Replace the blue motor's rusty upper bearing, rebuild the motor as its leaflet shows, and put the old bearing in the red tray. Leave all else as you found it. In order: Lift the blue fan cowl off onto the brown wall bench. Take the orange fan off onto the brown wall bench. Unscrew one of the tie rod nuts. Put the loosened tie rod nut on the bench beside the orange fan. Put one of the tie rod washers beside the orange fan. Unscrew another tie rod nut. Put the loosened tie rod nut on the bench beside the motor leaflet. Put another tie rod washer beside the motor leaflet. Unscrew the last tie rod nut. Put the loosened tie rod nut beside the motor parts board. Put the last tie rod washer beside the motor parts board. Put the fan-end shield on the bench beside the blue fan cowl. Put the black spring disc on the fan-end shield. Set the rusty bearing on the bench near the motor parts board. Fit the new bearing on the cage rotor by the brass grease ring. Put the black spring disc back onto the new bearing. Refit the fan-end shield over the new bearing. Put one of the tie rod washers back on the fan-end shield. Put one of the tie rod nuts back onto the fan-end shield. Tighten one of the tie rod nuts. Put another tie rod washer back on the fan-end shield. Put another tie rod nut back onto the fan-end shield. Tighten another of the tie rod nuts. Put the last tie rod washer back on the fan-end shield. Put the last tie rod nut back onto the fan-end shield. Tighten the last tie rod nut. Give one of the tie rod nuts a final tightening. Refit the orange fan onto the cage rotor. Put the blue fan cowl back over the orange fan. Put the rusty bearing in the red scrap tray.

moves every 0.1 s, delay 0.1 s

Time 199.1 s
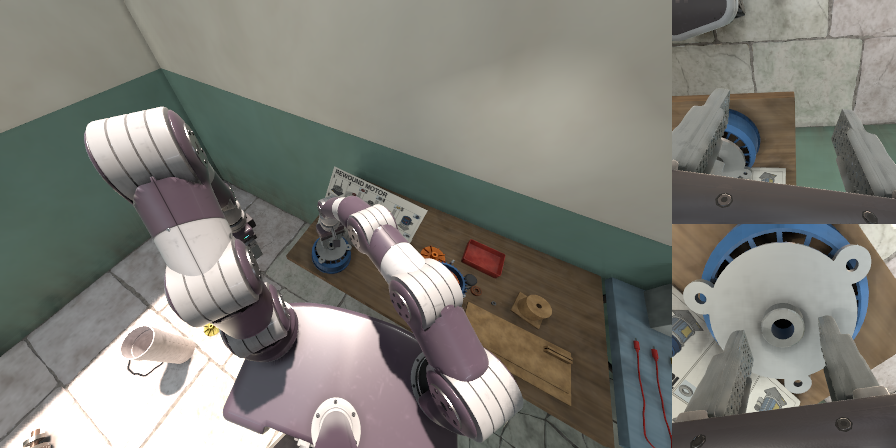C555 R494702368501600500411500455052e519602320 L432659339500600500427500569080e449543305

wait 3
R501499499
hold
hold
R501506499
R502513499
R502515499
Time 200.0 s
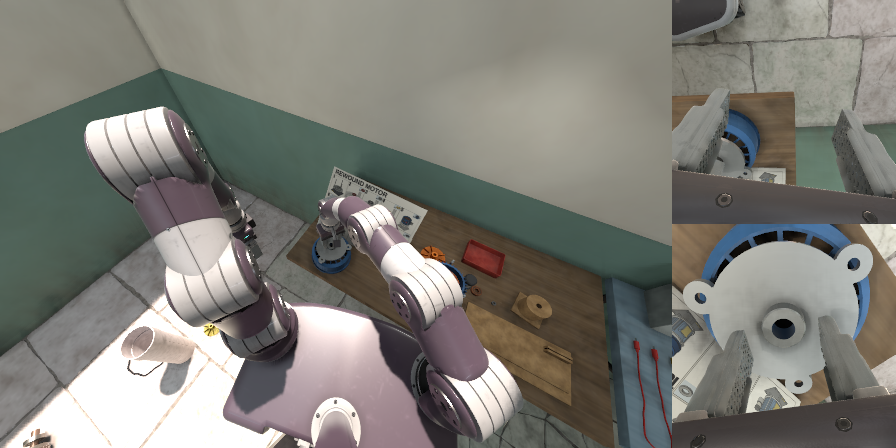C555 R494703368500600500411500455052e519603320 L432659339500600500427500569080e449543305

R501511499
R500506498
R500502499501500501476
hold
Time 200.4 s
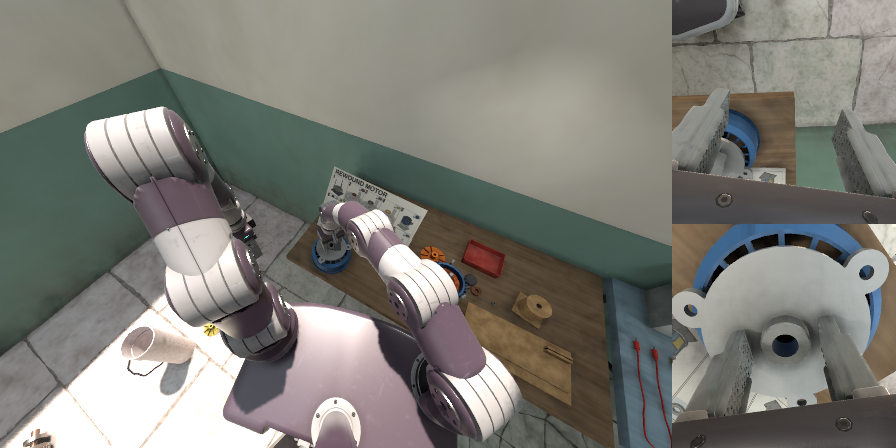C555 R494708368500600500411500455052e519607320 L432659339500600500427500569080e449543305

R501499499500500500500
hold
hold
hold
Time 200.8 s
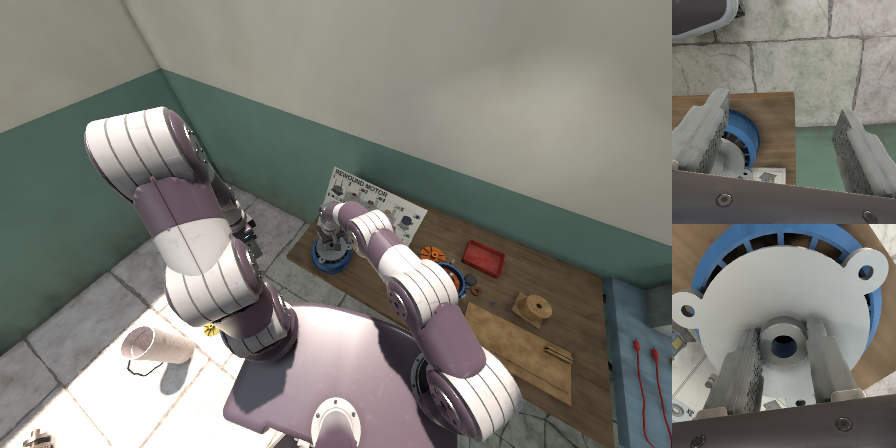C555 R494708368500600500411500455035e519607320 L432659339500600500427500569080e449543305

R501497498500500500490
R503492498
R506485497500502500500
R516479492500504500500
R528475486500506500500
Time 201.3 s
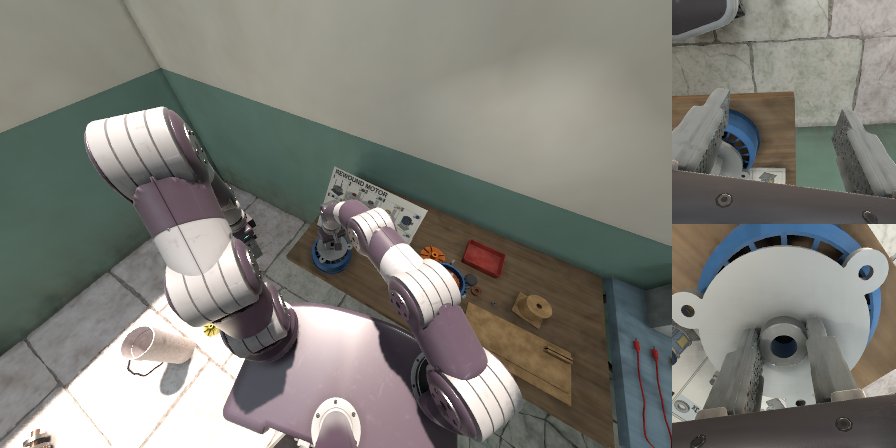C555 R496706367500600500410500456035e520604320 L432659339500600500427500569080e449543304

R540472481500510500500
R548470477500513500500
R552469475499515500500
R554469475499516499500
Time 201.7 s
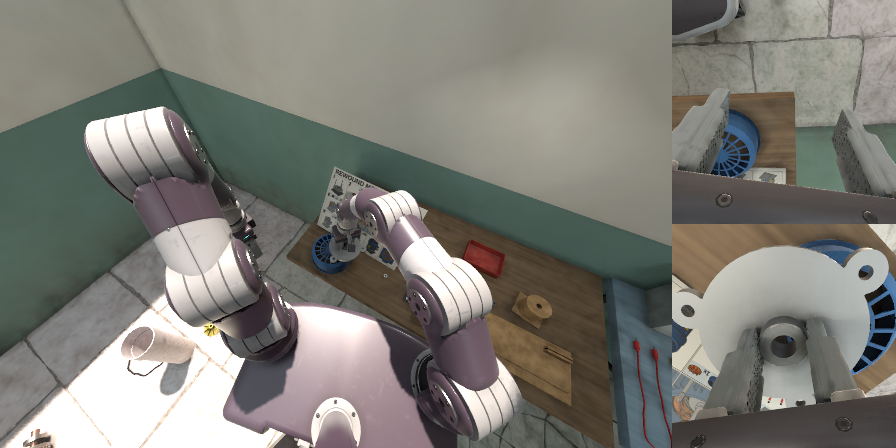C555 R511695361499600501405500469035e529586317 L432659339500600500427500569080e449543305

R555470475499518499500
R554471474499519500500
R555472474499519500500
R556473473499519499500
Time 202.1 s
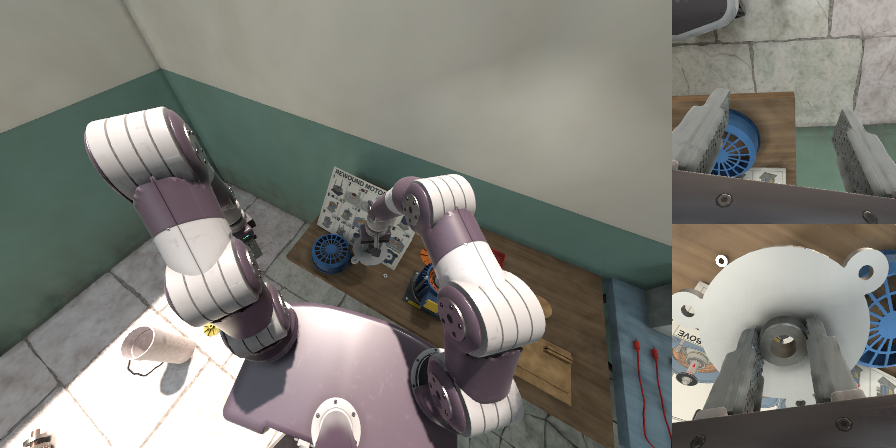C555 R533683351499600501400499494035e542570310 L431659339501600500427500569080e448543305

R556474473499519499500
R556474474499518499500
R556475474499518499500
R556476474499517499500
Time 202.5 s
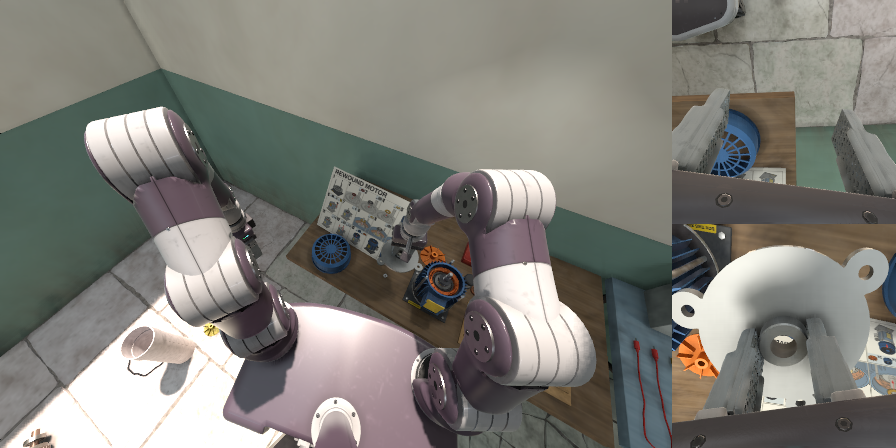C555 R557672340499600501402499522035e556558300 L431659339501600500427500569080e448543305

R557478473499516499500
R556479474500515499500
R549485477500512499500
R540491480499509499500
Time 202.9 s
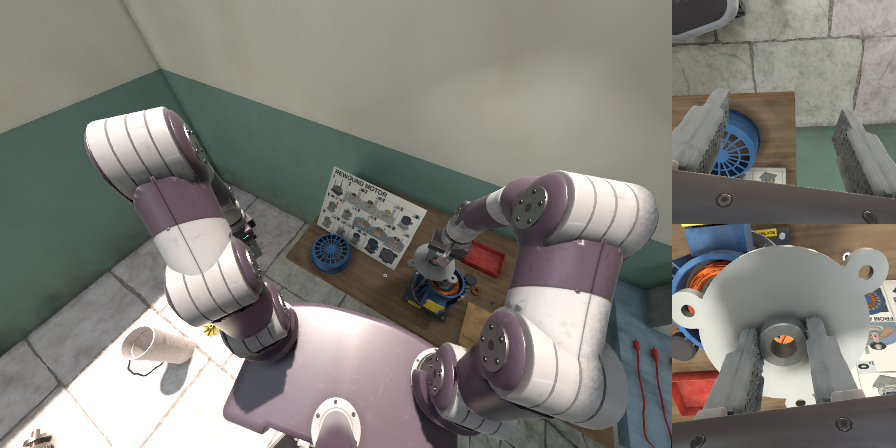C555 R580664330499600501410499544035e567551290 L431659339500600500427500569080e448543305

R528499487499506499500
R516505493
R507508496500501499500
R502508498
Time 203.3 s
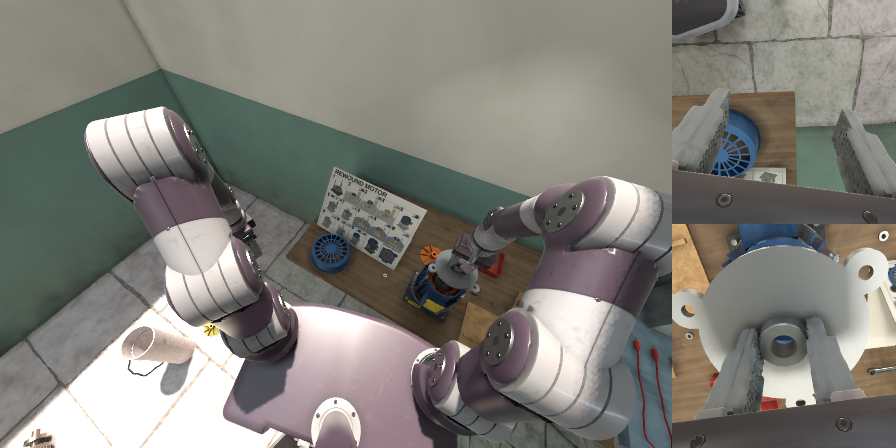C555 R592663325500600500415500552035e573551287 L431659339500600500427500569080e448543305

R500507498
R500505499
hold
hold
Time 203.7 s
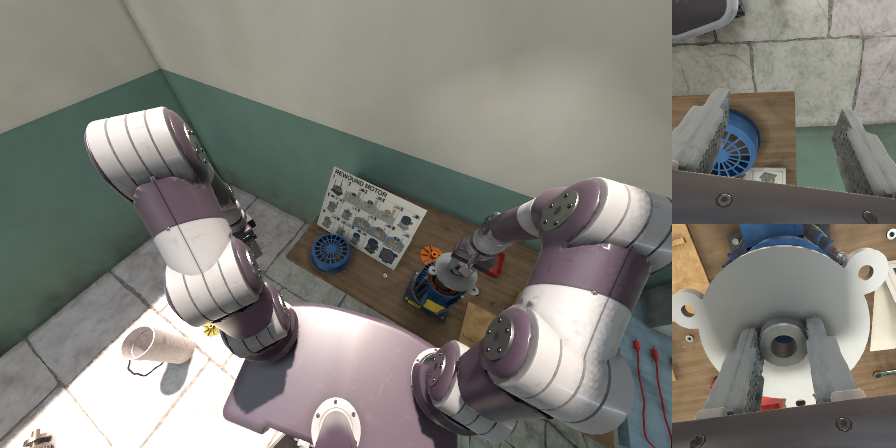C555 R593667324500600500415500553035e574553289 L431659339500600500427500569080e448543305

hold
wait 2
R499498499
hold
hold
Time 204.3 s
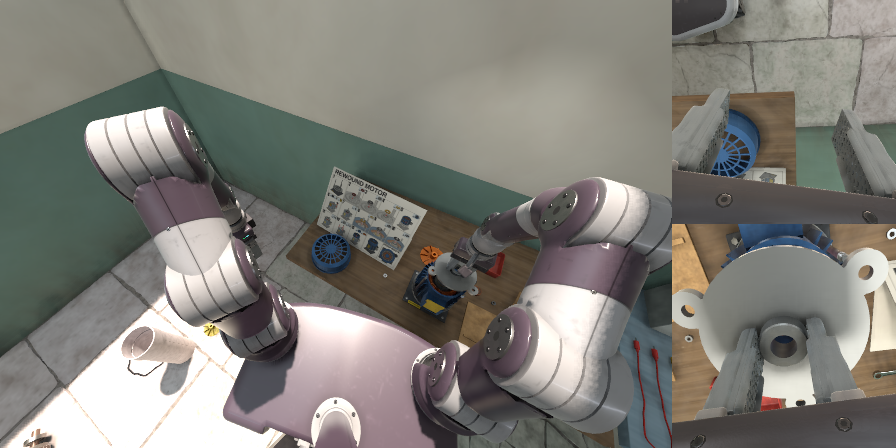C555 R593667324500600500415500553035e574553289 L431659339500600500427500569080e448543305

hold
R499504499
R499510499500501500500
R500514499
R500515499
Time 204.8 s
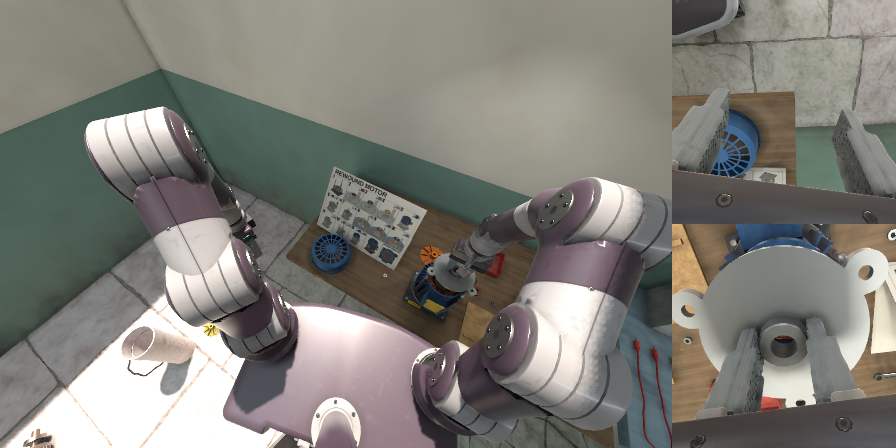C555 R593669325500600500415500553035e575554290 L431659339500600500427500569080e448543305

R500514499
R500512498
R500508498
R499506498
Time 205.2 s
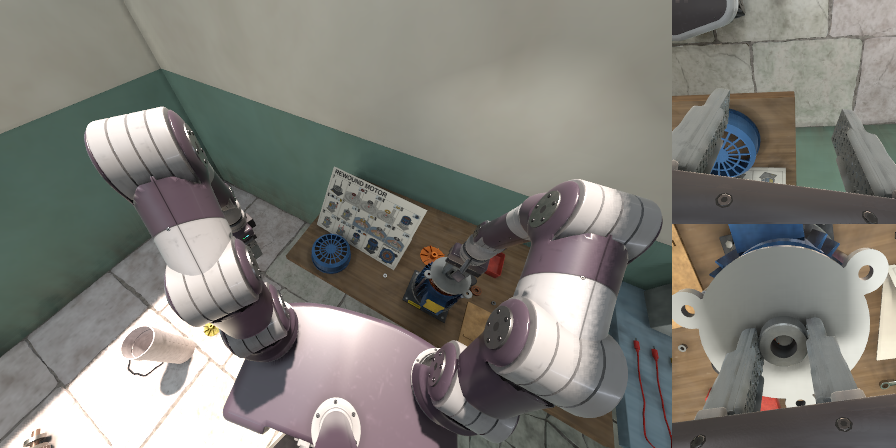C555 R593676325500600500415500553035e577559294 L431659339500600500427500569080e448543305

R500504499
R500503499
R500503499
R500503499
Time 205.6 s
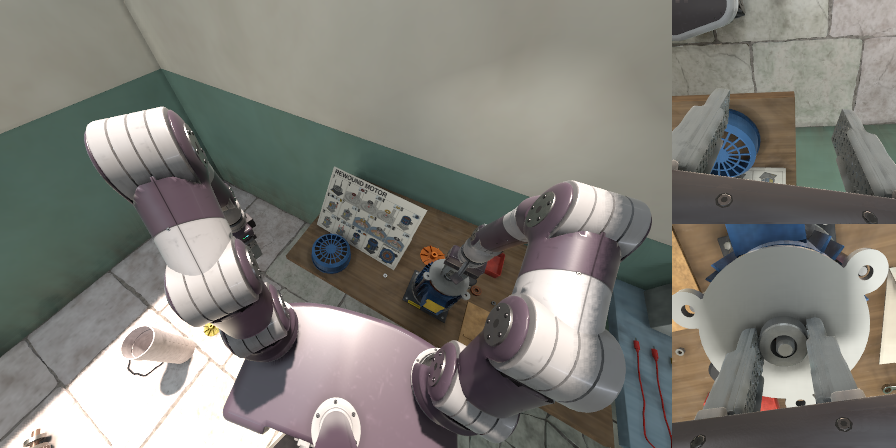C555 R593679324500600500416500553035e577560295 L431659339500600500427500569080e448543305

hold
hold
hold
R500500499
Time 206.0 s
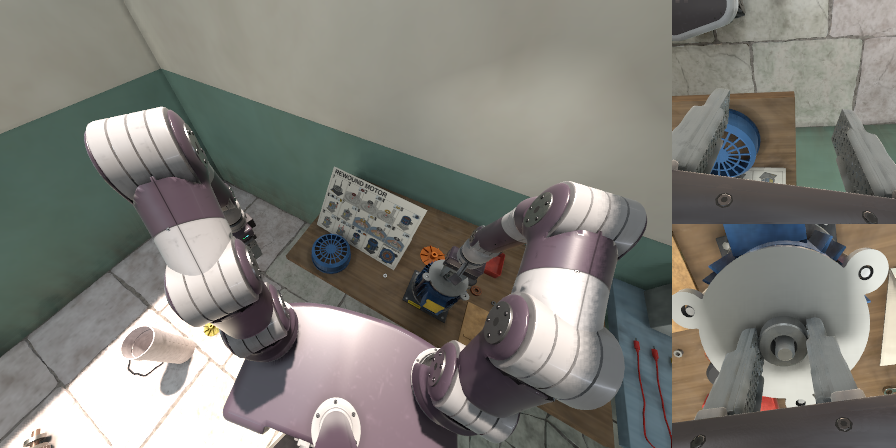C555 R593680324500600500415500553035e578561296 L431659339500600500427500569080e448543305

R500502499
R500504499
R499504498
R499504498
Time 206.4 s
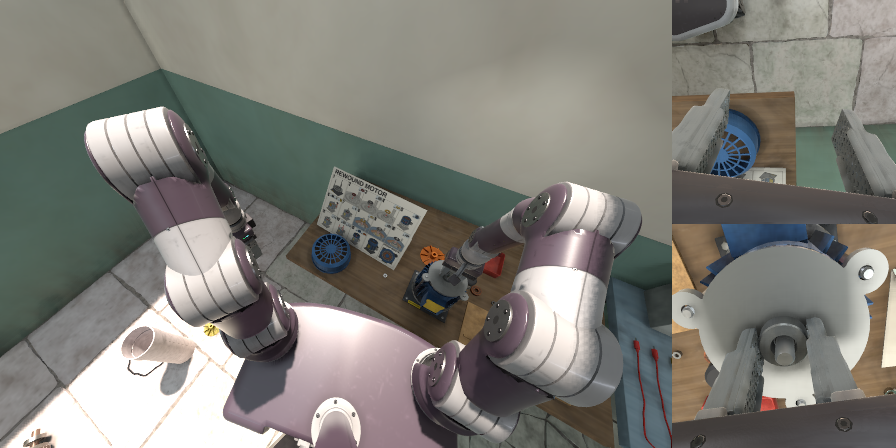C555 R593682325500600500416500553035e578562297 L431659339500600500427500569080e448543305

R500504498
R500504499
R500503499
hold
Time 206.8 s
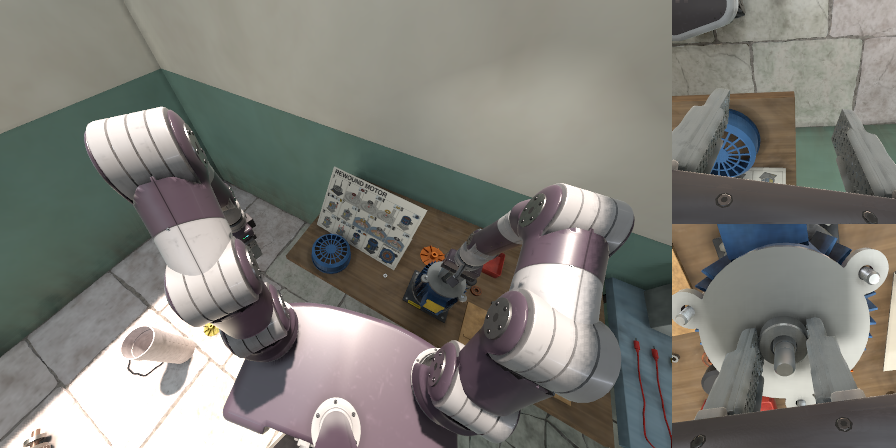C555 R593684324500600500416500554035e579564298 L431659339500600500427500569080e448543305

hold
hold
R500498499
hold
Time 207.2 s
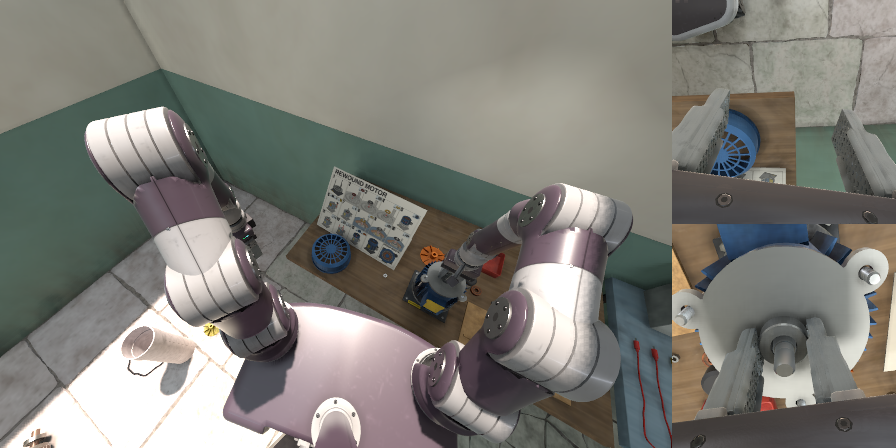C555 R593684325500600500415500553035e579564298 L431659339500600500427500569080e448543305

hold
hold
R500499499500500500515
hold
hold
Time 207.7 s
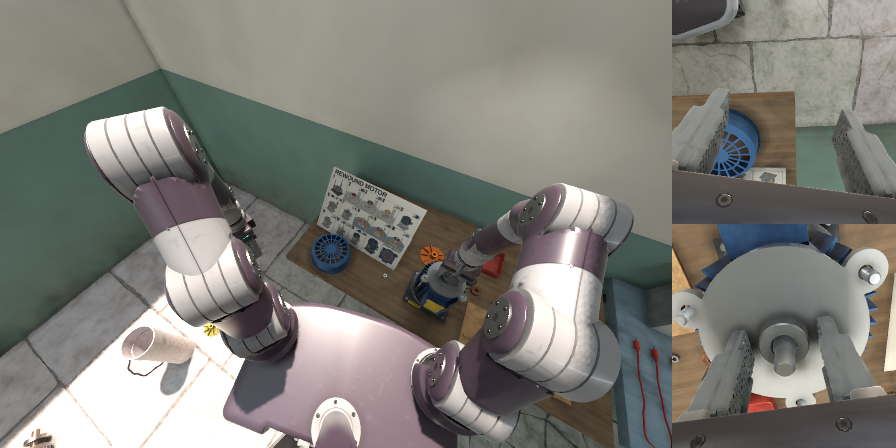C555 R593684324500600500416500553050e579564298 L431659339500600500427500569080e448543305

hold
R500497499
R500488499
R500478498
R500475498
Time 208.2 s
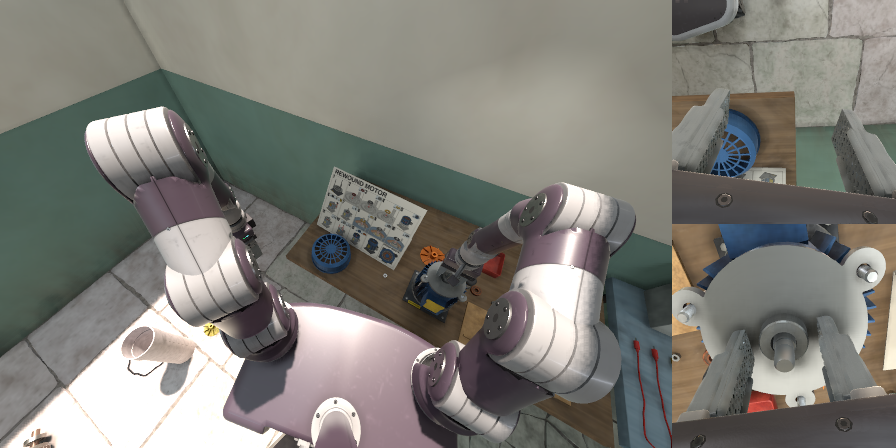C555 R593682325500600500416500553050e578563297 L431659339500600500427500569080e448543305

R502477500500499501474
R511483506500496501500
R523490513500491500500
R536499521500486500500
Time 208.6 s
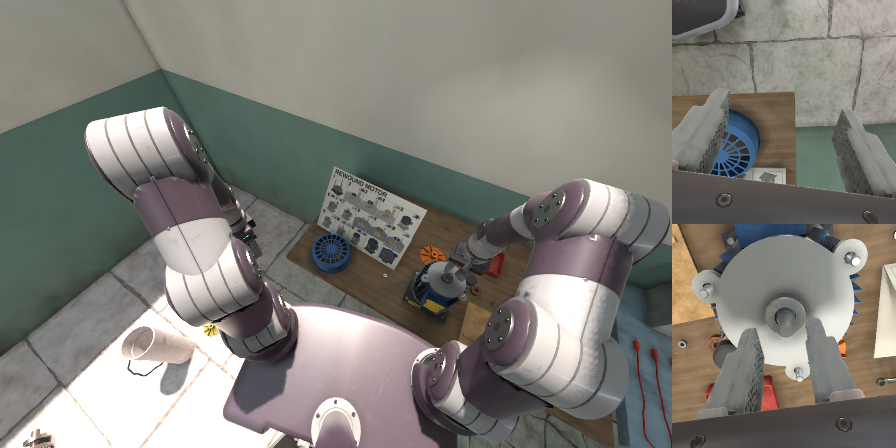C555 R595673326500600500414500551024e577557293 L431659339500600500427500569080e448543305

R545509527500480500500
R548521529500475499500
R545532527500473499500
R539543523500471499500
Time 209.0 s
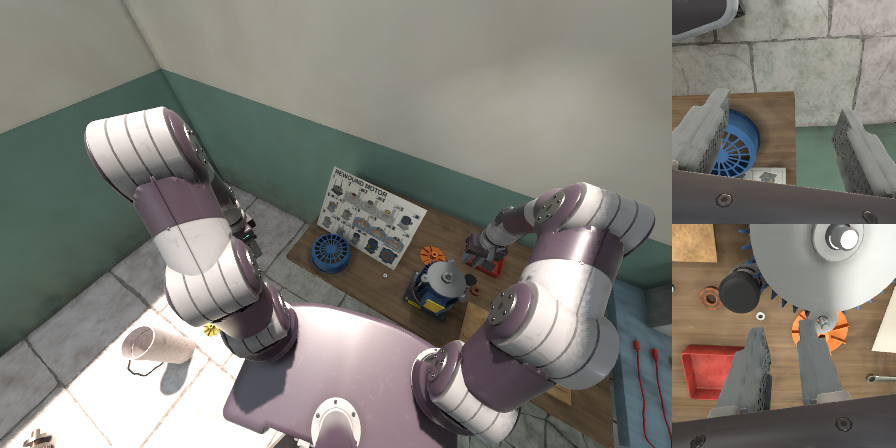C555 R612676337499600500403499525024e587566300 L431659339500600500427500569080e448543305

R531551518501470499500
R522557512501471499500
R513560507501473499500
R506559503502476498500
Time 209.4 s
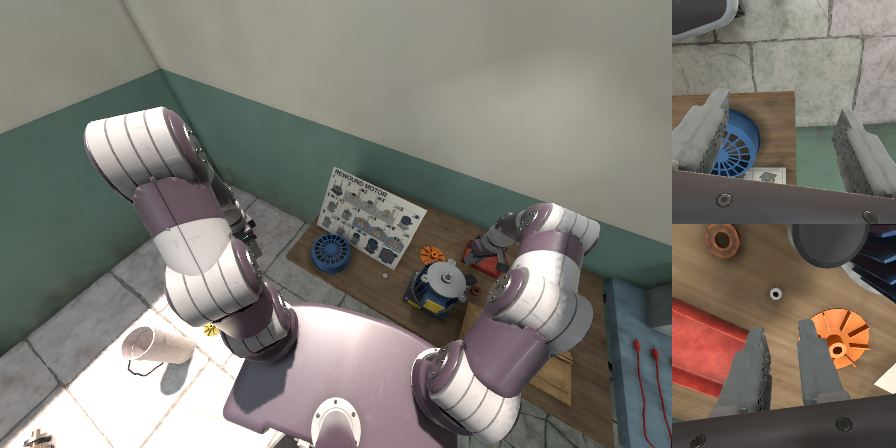C555 R625697345498600499402498483024e598589308 L431659339500600500427500569080e448543305

R502554501502481498500
R499543499501487499500
R499530499501492499500
R499515499
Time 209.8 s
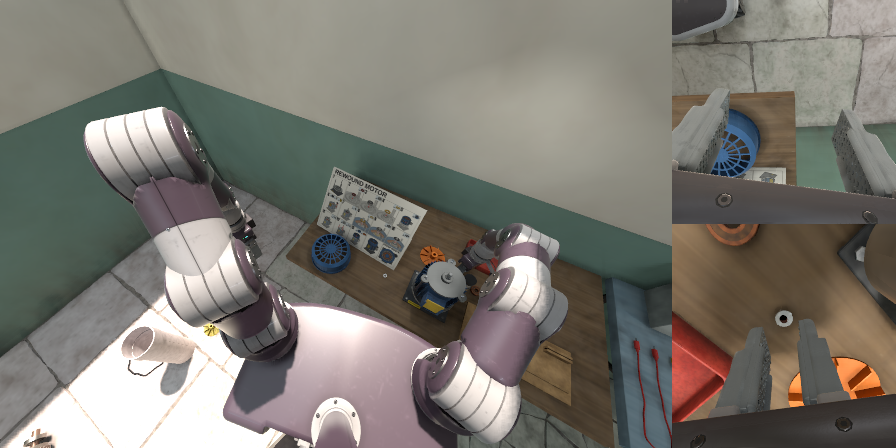C555 R627720346499600499410499456024e600610311 L431659339500600500427500569080e448543305

hold
hold
hold
R500504499
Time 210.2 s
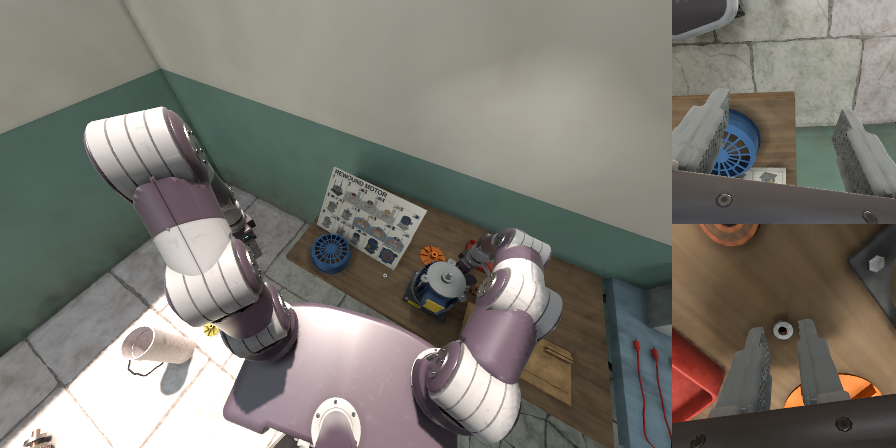C555 R627724346500600500412500453024e600613311 L431659339500600500427500569080e448543305

R500508499
R500508499
R499505499
R499504499
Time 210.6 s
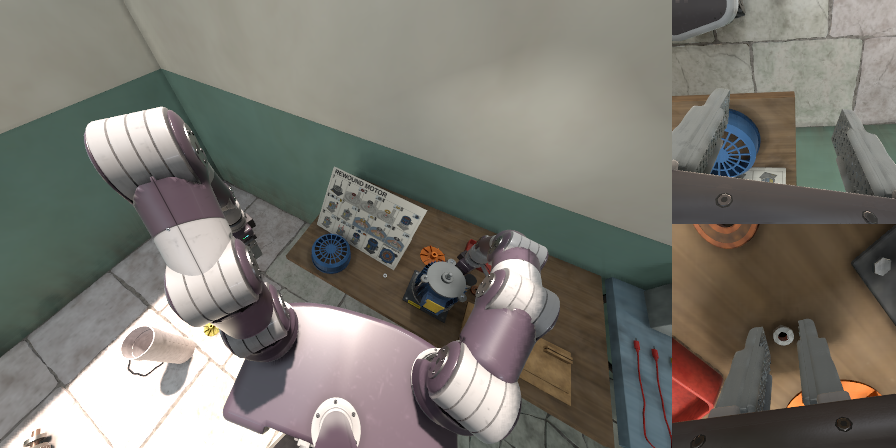C555 R627727346500600500412500453024e600616311 L431659339500600500427500569080e448543305

R499504499
hold
hold
R500499499500500500484
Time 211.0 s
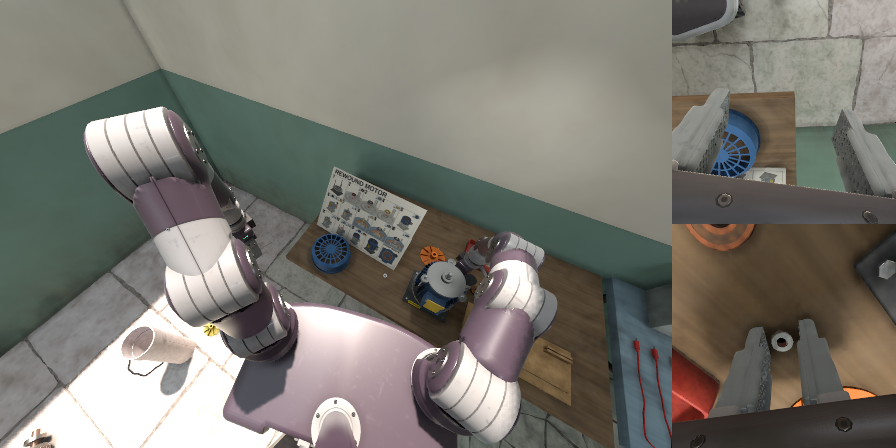C555 R627728346500600500412500453024e600617311 L431659339500600500427500569080e448543305

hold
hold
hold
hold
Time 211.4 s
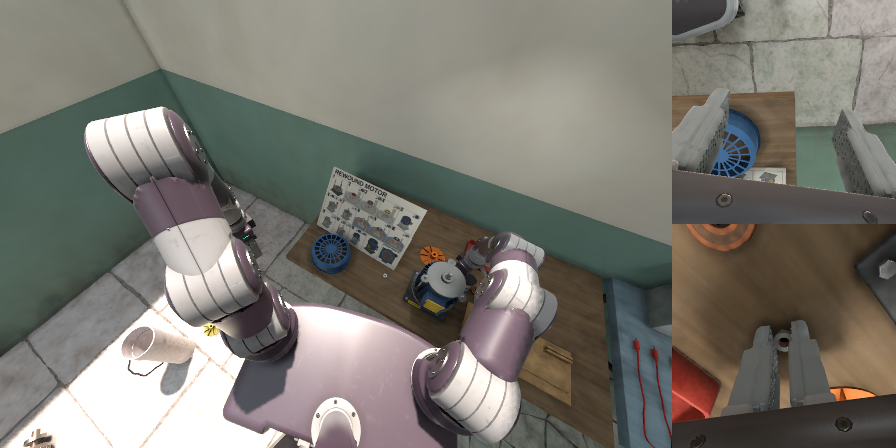C555 R627729346500600500412500453013e600617311 L431659339500600500427500569080e448543305

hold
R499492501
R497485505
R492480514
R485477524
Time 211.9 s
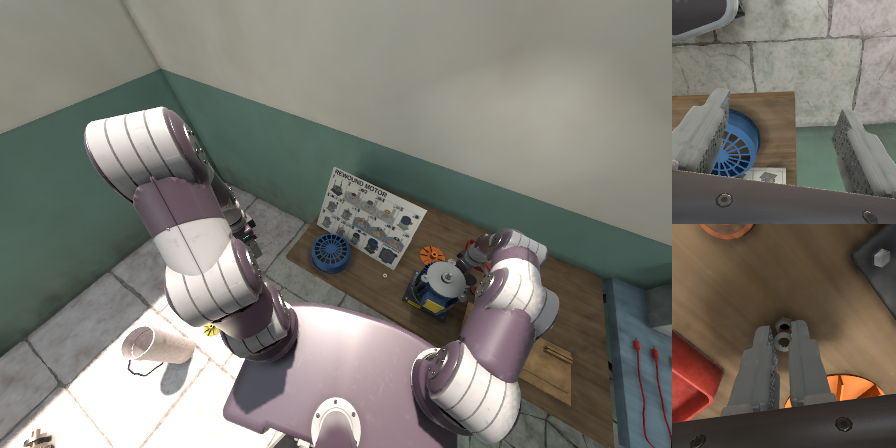C555 R626725348500600500412500453014e600615312 L431659339500600500427500569080e448543305

R479471534
R475464539
R472458537
R471455530
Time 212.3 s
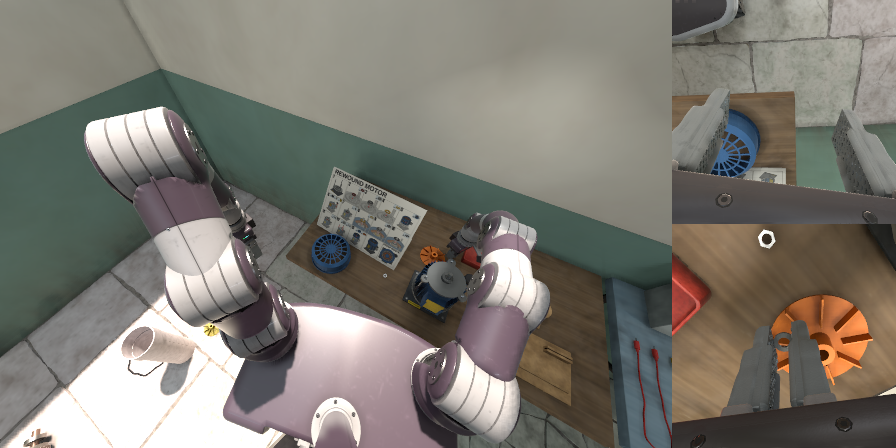C555 R617712362500600500412500453014e593608317 L431659339500600500427500569080e448543305

R472453516
R475451501
R479452482
R484454467
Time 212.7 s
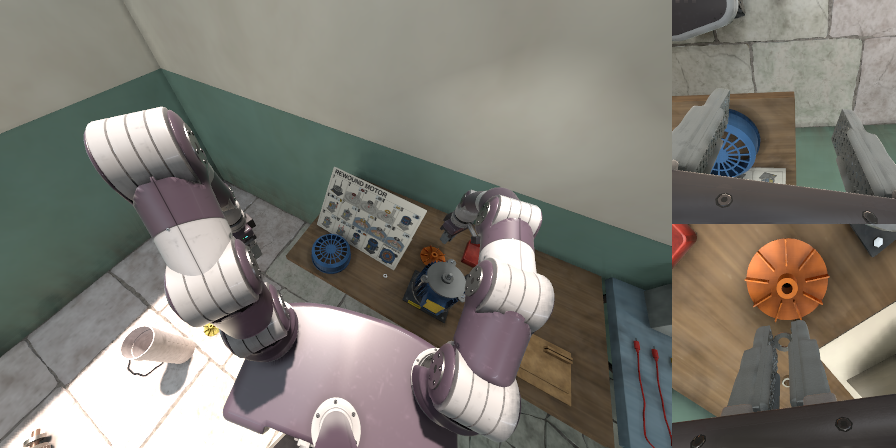C555 R606692367501600501412501453013e585593319 L431659339500600500427500569080e448543304

R489459455
R493466449
R497475453
R499483461
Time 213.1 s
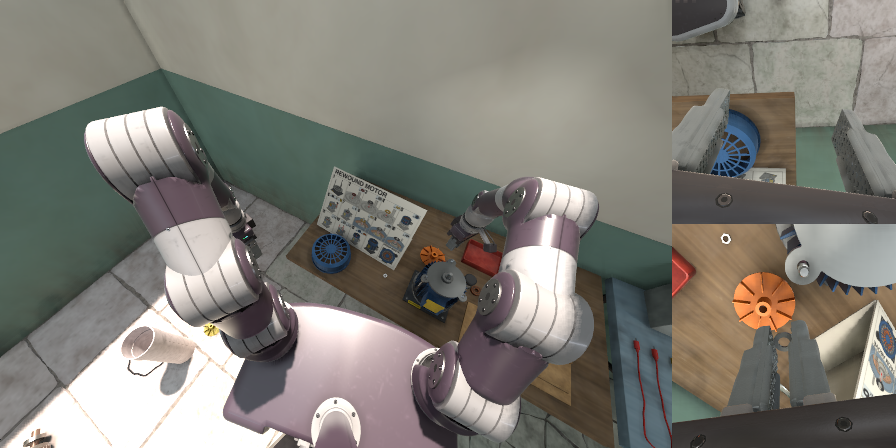C555 R602676349500600501412501453013e581570307 L431659339500600500427500569080e448543305

R500492474
R500499484
R500505492
R500508497500500500500
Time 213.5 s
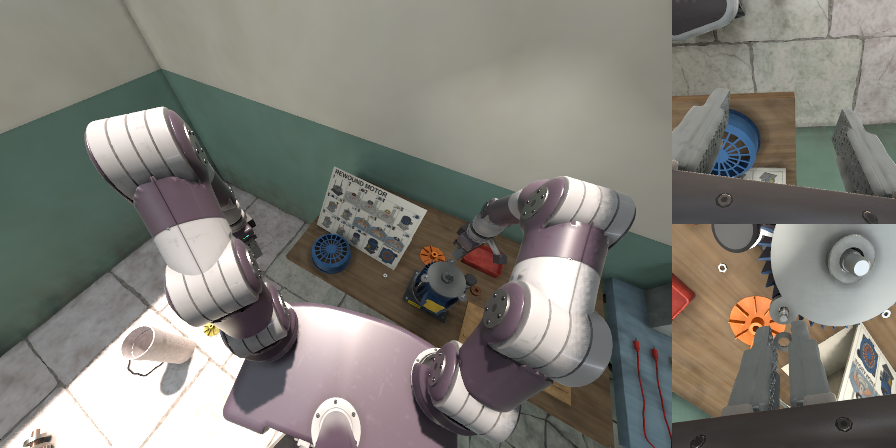C555 R602673340500600500412500453013e580563300 L431659339500600500427500569080e448543305

R500508498
R500505498
R501502499
hold
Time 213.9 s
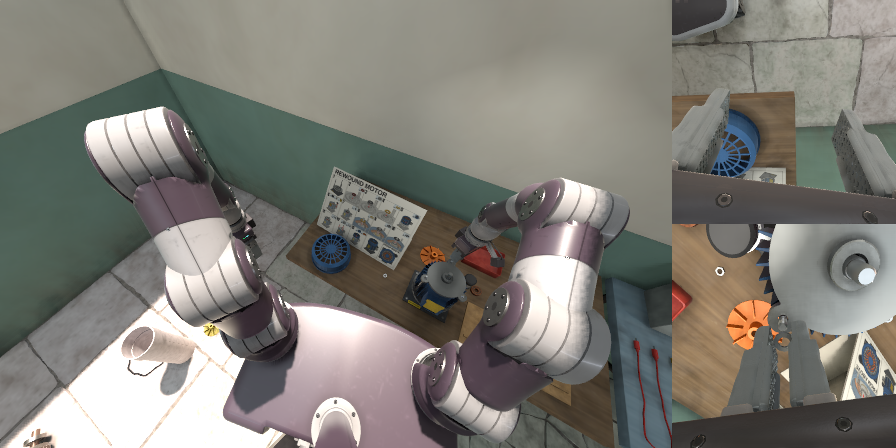C555 R602676340500600500412500453013e581565301 L431659339500600500427500569080e448543305

hold
hold
R500505499
R500510499
R500511498
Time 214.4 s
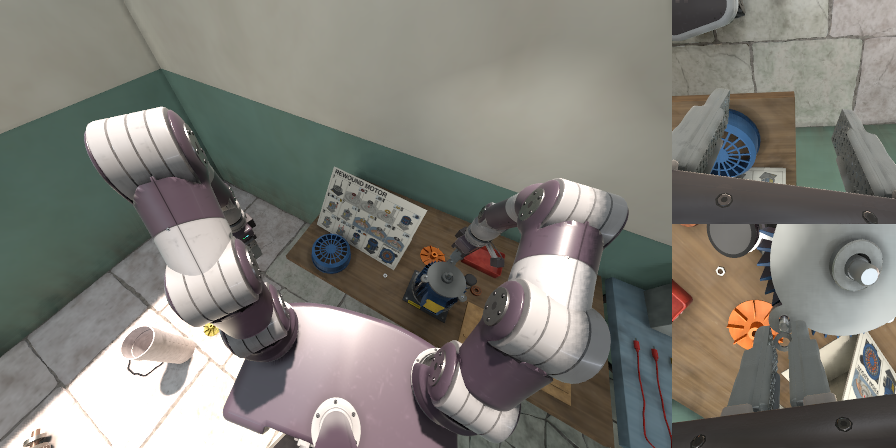C555 R602677340500600500412500453013e581566302 L431659339500600500427500569080e448543305

R500509499
R500507499
R500505498
R500502498
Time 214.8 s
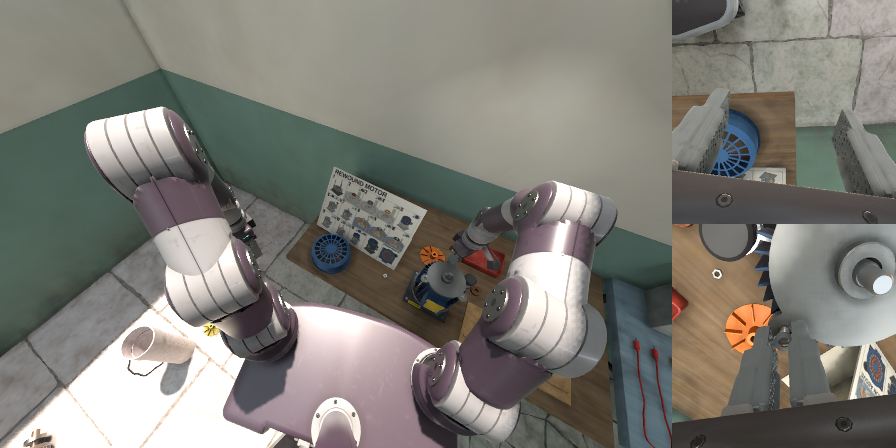C555 R602682340500600500412500453013e582569303 L431659339500600500427500569080e448543305

R500500499
hold
hold
R500501499
R500503499
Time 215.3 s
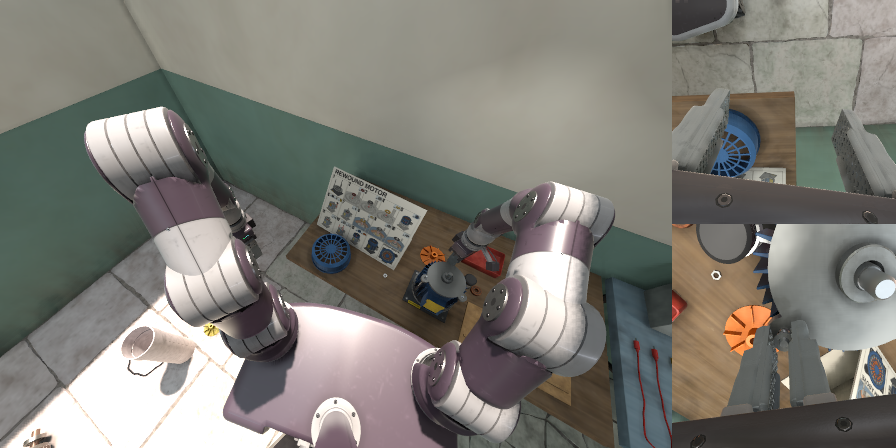C555 R602682340500600500412500453013e582569304 L431659339500600500427500569080e448543305

R500504499
R500503499
R500502499
R500500499500500500514
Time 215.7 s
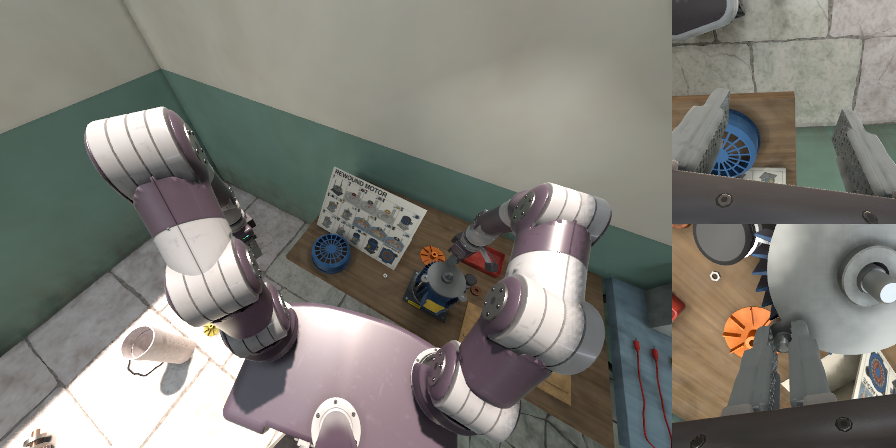C555 R602684340500600500412500453013e583570304 L431659339500600500427500569080e448543305

R500499499500500500506
hold
hold
R500498499
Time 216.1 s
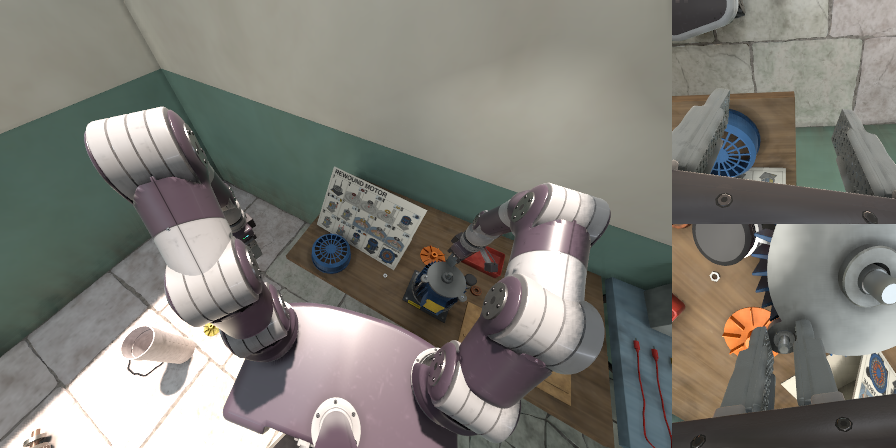C555 R602684340500600500412500453019e583570304 L431659339500600500427500569080e448543305

R500490499
R500483500
R500483507
R499488517500500500506
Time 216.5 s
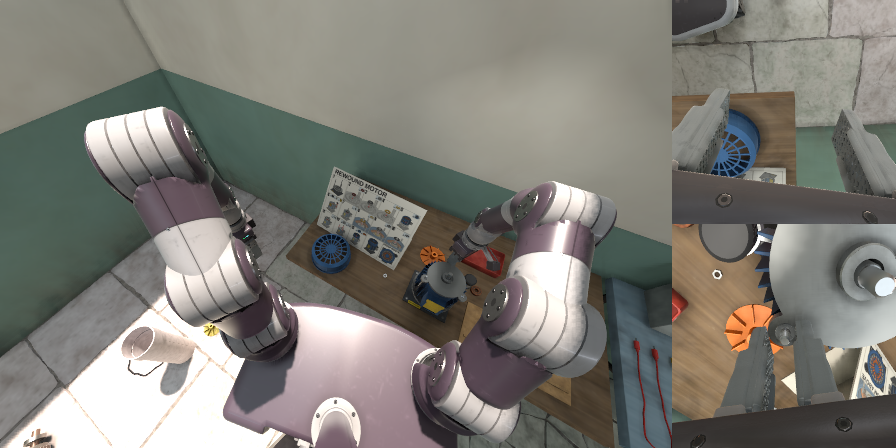C555 R602681340500600500412500453019e582568303 L431659339500600500427500569080e448543305

R500496533
R502505546
R507515551
R511523549
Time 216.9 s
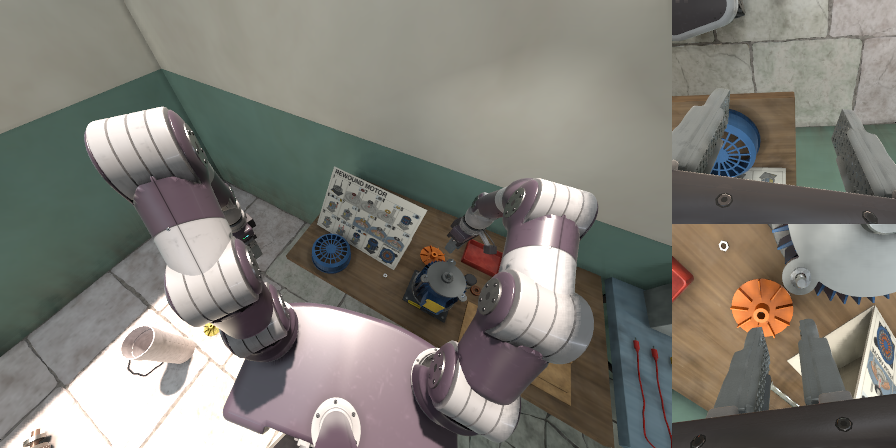C555 R602679353500600500412500453025e582573309 L431659339500600500427500569080e448543305

R515530535
R519534518
R526538497
R530541480
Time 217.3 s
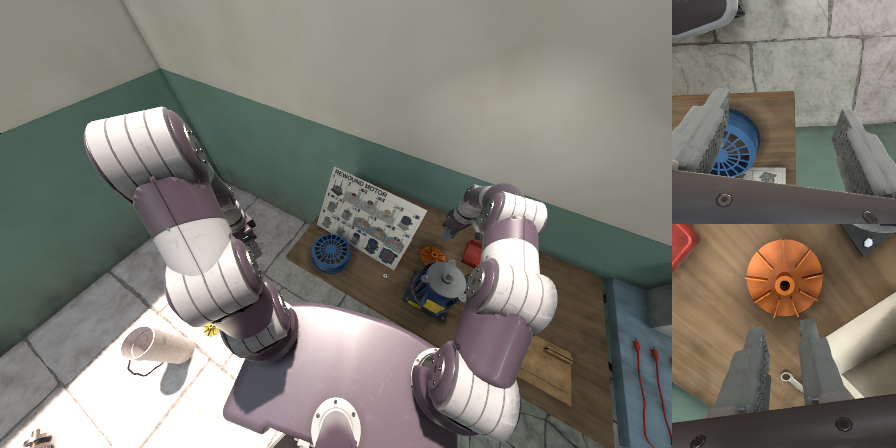C555 R608691368500600499412499453025e585592318 L431659339500600500427500569080e448543304

R531542466
R530542460
R526540459
R520538463
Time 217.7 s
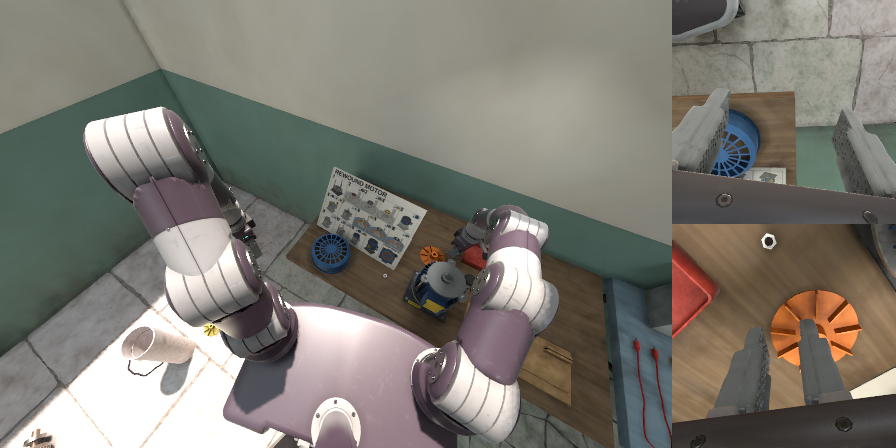C555 R621709357499600500412499453025e595603315 L431659339500600500427500569080e448543305

R513533474
R506526485
R502514494
hold
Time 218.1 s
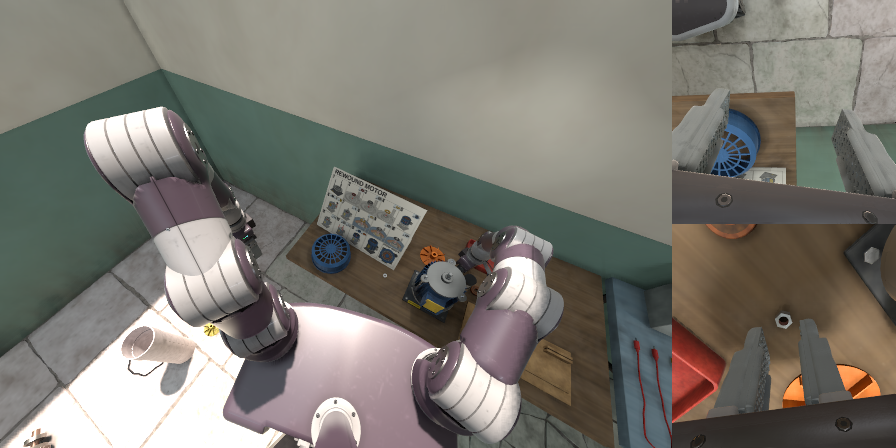C555 R627723347499600500412499453025e600612311 L431659339500600500427500569080e448543305

R500500499
hold
R500500499500499500500
R500504499500495500500
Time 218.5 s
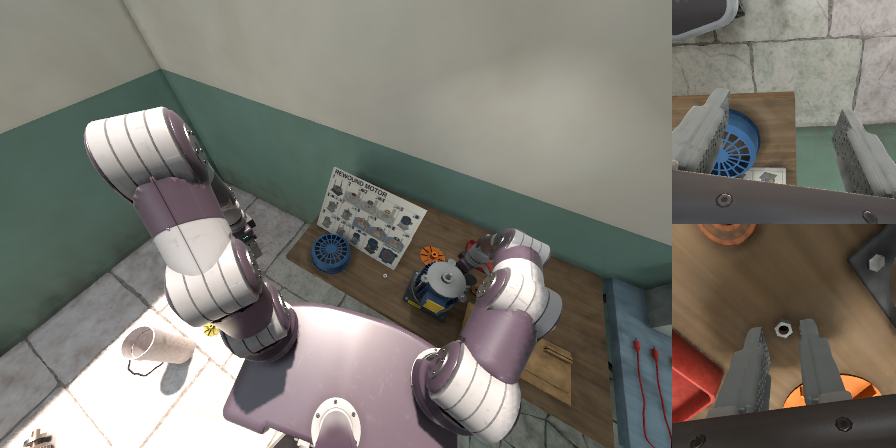C555 R627724346500600500412500453025e600613311 L431659339500600500427500569080e448543305

R500508499500491500500
R500510499
R500509499
hold
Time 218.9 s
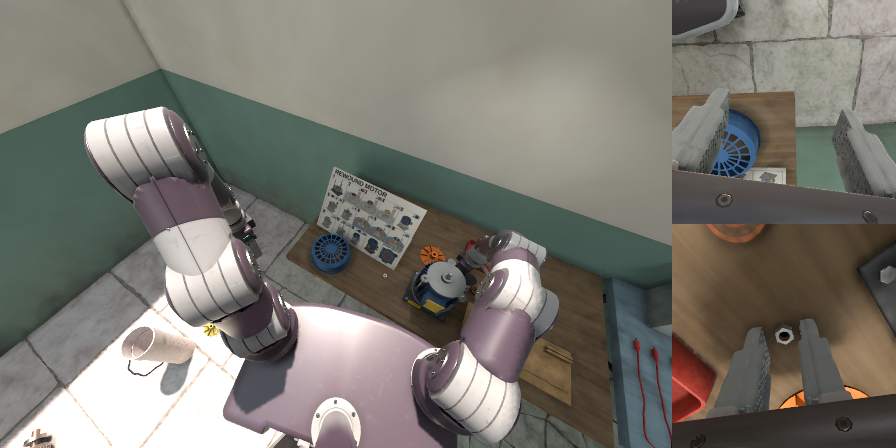C555 R627727346500600500416500446025e600617311 L431659339500600500427500569080e448543305

R499501499501500500474
hold
hold
hold
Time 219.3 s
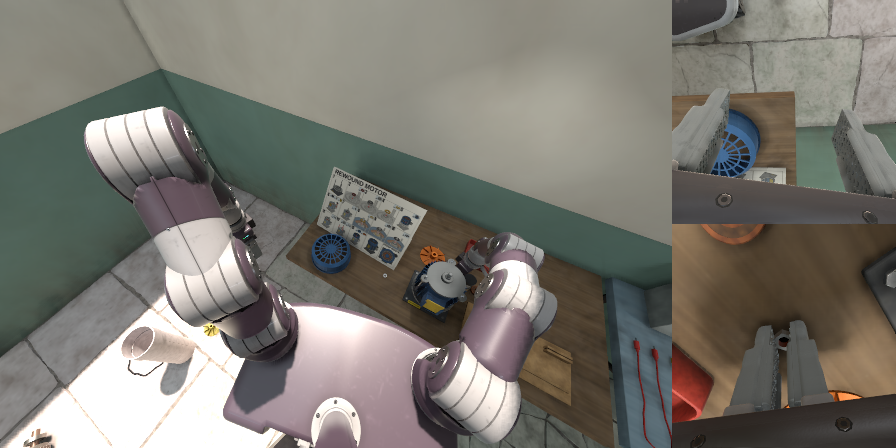C555 R627729346500600501416500446012e600618311 L431659339500600500427500569080e448543305

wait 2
R500498499
R499493501500498500500
R497486505500496500500
R492480514500491500500
R486476524500484500500
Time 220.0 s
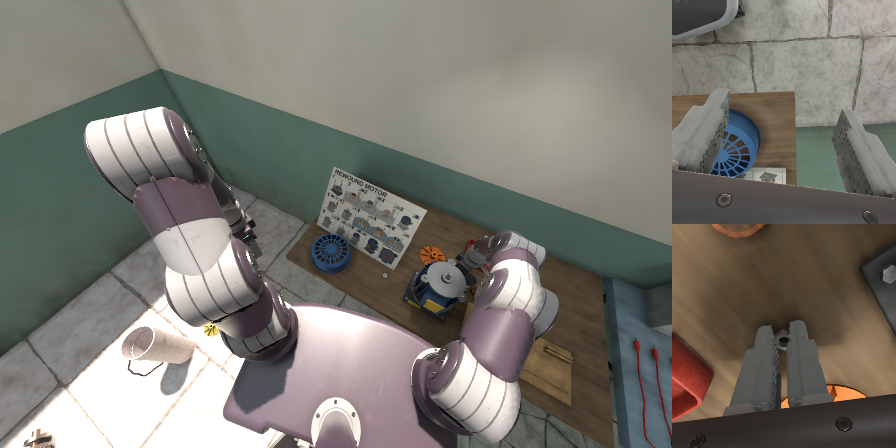C555 R626726347500600501418500443012e600615312 L431659339500600500427500569080e448543305

R480470534500475500500
R475464539500468500500
R472458537500462500500
R470455530500459500500
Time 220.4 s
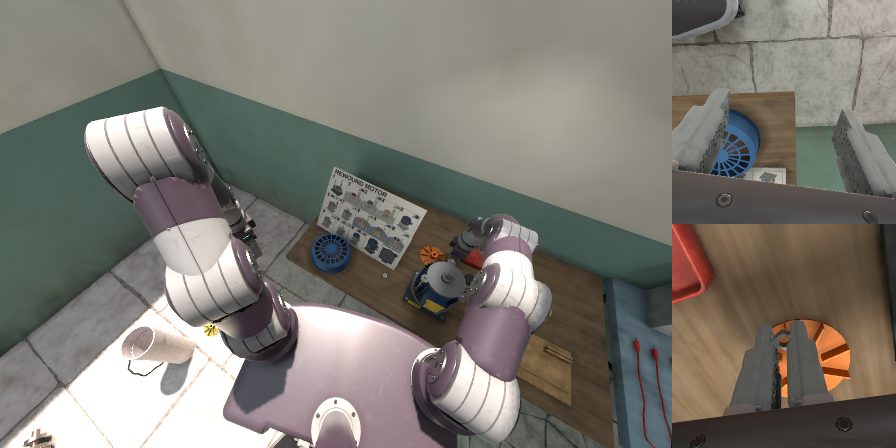C555 R619714360500600500442500419012e593609317 L431659339500600500427500569080e448543305

R472452516500459500500
R475451501500460500500
R480452482499460501500
R484453467499459501500
